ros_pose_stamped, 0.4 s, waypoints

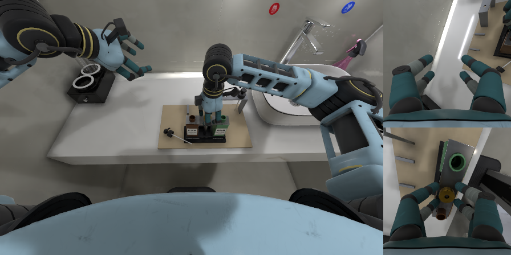R 402 -67 156, 0 0 -100, -97 -24 0, 27, tips 19 -21 131, 19 22 131, -19 21 131, -19 -24 131. L 501 154 327, 62 -44 -64, -78 -31 -54, 51, tips 19 34 131, 19 -34 131, -19 -34 131, -19 34 131. Camera 120 0 564, 50 -1 -86, -2 -100 0
right_pose: {position: {x: 0.4015, y: -0.0669, z: 0.1561}, orientation: {x: 0.787, y: -0.617, z: 0.002, w: 0.000}}
right_gripper: {position: 0.0275}
right_thumb: {thumb_x: 0.0189, thumb_y: -0.0214, thumb_z: 0.1308}
right_index: {index_x: 0.0186, index_y: 0.0223, index_z: 0.1311}
right_middle: {middle_x: -0.0186, middle_y: 0.0209, middle_z: 0.1311}
right_ring: {ring_x: -0.0186, ring_y: -0.0236, ring_z: 0.1313}
left_pose: {position: {x: 0.5013, y: 0.1538, z: 0.3271}, orientation: {x: -0.691, y: 0.587, z: -0.420, w: 0.036}}
left_gripper: {position: 0.0511}
left_thumb: {thumb_x: 0.0187, thumb_y: 0.0337, thumb_z: 0.1310}
left_index: {index_x: 0.0186, index_y: -0.0336, index_z: 0.1311}
left_middle: {middle_x: -0.0186, middle_y: -0.0340, middle_z: 0.1310}
left_ring: {ring_x: -0.0186, ring_y: 0.0341, ring_z: 0.1312}

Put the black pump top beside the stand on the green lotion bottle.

right_pose: {position: {x: 0.4147, y: -0.0834, z: 0.1860}, orientation: {x: 0.787, y: -0.617, z: 0.002, w: 0.000}}
right_gripper: {position: 0.0315}
right_thumb: {thumb_x: 0.0189, thumb_y: -0.0246, thumb_z: 0.1309}
right_index: {index_x: 0.0186, index_y: 0.0243, index_z: 0.1312}
right_middle: {middle_x: -0.0186, middle_y: 0.0242, middle_z: 0.1311}
right_ring: {ring_x: -0.0186, ring_y: -0.0242, ring_z: 0.1313}
left_pose: {position: {x: 0.5009, y: 0.1534, z: 0.3272}, orientation: {x: -0.691, y: 0.587, z: -0.420, w: 0.036}}
left_gripper: {position: 0.0514}
left_thumb: {thumb_x: 0.0187, thumb_y: 0.0339, thumb_z: 0.1310}
left_index: {index_x: 0.0186, index_y: -0.0332, index_z: 0.1313}
left_middle: {middle_x: -0.0186, middle_y: -0.0335, middle_z: 0.1312}
left_ring: {ring_x: -0.0186, ring_y: 0.0333, ring_z: 0.1306}
